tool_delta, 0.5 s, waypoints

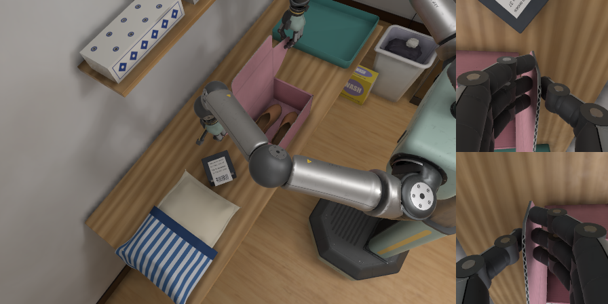R 130 1005 984, -17 98 -3, 80 12 -58, 1, tips 0 -12 146, 23 6 147, 0 6 147, -23 6 147. L -165 1003 570, -2 98 19, -82 -12 55, 1, tips 0 12 145, 23 -6 147, 0 -6 147, -23 -7 147. Base. Camera 1276, -11 90 43, 99 12 0

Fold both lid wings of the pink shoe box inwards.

R499515498503502516499t500516492i500492496m500492496r500492496 L499485498498502485499t500485492i500507496m500508496r500509495 B500500500
